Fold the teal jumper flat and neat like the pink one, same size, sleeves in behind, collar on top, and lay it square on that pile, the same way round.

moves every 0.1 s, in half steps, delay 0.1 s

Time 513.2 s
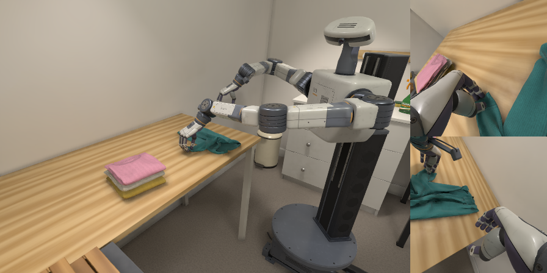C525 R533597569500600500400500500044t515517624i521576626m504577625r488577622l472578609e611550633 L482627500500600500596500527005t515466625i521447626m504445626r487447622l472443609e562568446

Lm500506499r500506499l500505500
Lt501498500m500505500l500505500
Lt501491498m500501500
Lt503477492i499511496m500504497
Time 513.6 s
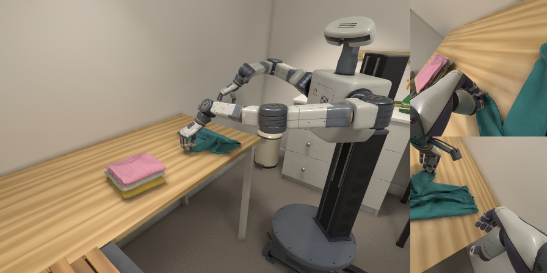C525 R533597569500600500400500500044t515517624i521576626m504577625r488577622l472578609e611550633 L482627500500600500596500527000t514464625i521450626m504450626r487453621l472450609e562568446

L499506498t504465484i498518492m501507495
Lt505463480i497521490m501509494
L499506498t505463481m501510495
L499508498
hold
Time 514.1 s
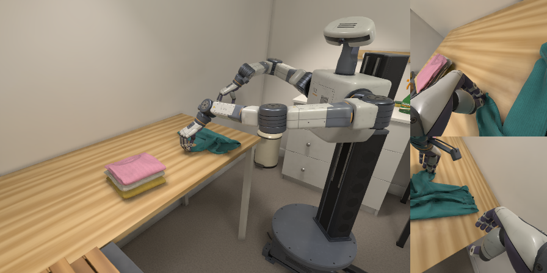C525 R533597569500600500400500500044t515517624i521576626m504577625r488577622l472578609e611550633 L482627500500600500596500527000t514460625i522449626m503450625r487453621l472451609e562568445

Li497522489
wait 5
L499506498
hold
hold
L499508498
hold
hold
hold
hold
L500492500501498497500
L502474499501498494500
L504454502503498493500
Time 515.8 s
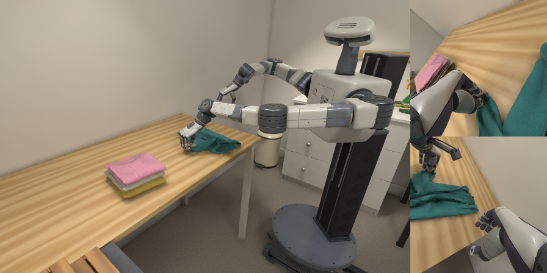C525 R532597569500600500400500500044t515517624i521576626m504577625r488577622l472578609e611550633 L482625500501600500596499528000t514459625i522449626m503450625r487453621l472451609e562567445

L509442503503498491500
L513434508504496488500
L513430513504494488500
L517432518504492485500
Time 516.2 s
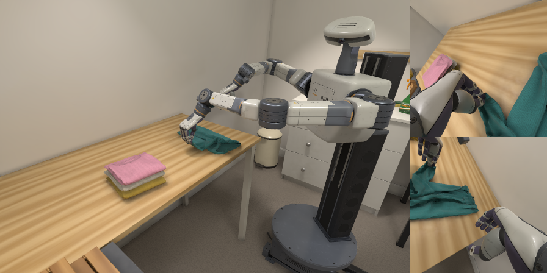C525 R533597569500600500400500500044t515517624i521576626m504577625r488577622l472578609e611550633 L484613501509600503595491530000t514459624i522449626m503450625r487453621l472451609e562561447

L520436523506490484500
L525438531507490481500
L529440533507490481500
L532448537506490484500
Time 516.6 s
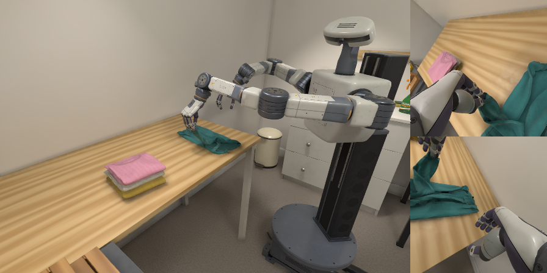C525 R532597569500600500400500500044t515517624i521576626m504577625r488577622l472578609e611550633 L490598507521597509591477536000t514459624i522449626m503450625r487453621l472451609e563553456

L530456535506490487500
L525466531504492488500
L520476523503494491500
L512486514
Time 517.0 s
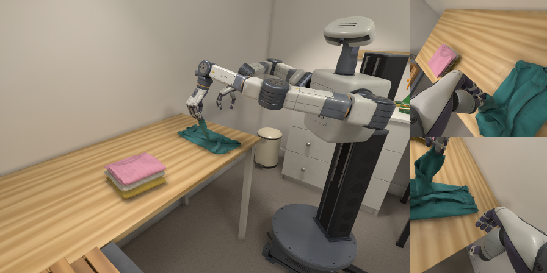C525 R533597569500600500400500500044t515517624i521576626m504577625r488577622l472578609e611550633 L496589514530594514585467541000t514459624i522449626m503450625r487453621l472451609e566549464

hold
hold
hold
hold
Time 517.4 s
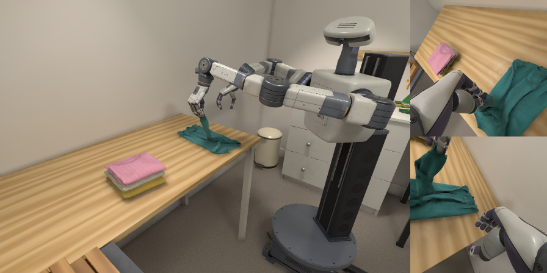C525 R532597569500600500400500500044t515517624i521576626m504577625r488577622l472578609e611550633 L497588515530594515585466541000t514459624i522449626m503450625r487453621l472451609e566549464

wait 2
L499500496 B500500499
L500500493500498500500 B500500497
L499500491 B500500496
L499500488500498500500e496494486 B500500495
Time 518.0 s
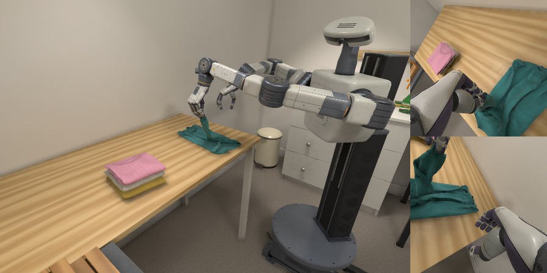C525 R533597570500600500400500501044t515517624i521576626m504577625r488577622l472578609e612550634 L497588515530594515585466541000t514459624i522449626m503450625r487453621l472451609e565549464

L499500484 B500500494
L497500481500496500500 B500500492
L498500479 B500500491
L497500478501496497500 B500500490
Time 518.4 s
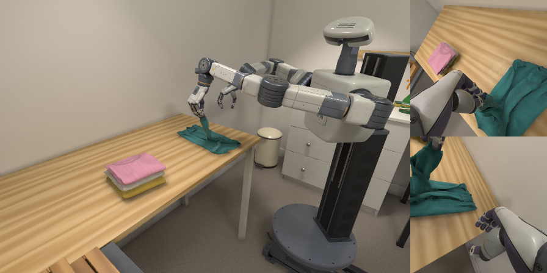C525 R535597573500600500400500503044t515517624i521576626m504577625r488577622l472578609e615550635 L497588515530594515585466541000t514459624i522449626m503450625r487453621l472451609e563548461

L498500475501496497500 B500500489
L497500471500494500500 B500500488
L496500469500494500500 B500500487
L497500466500494500500 B500500486
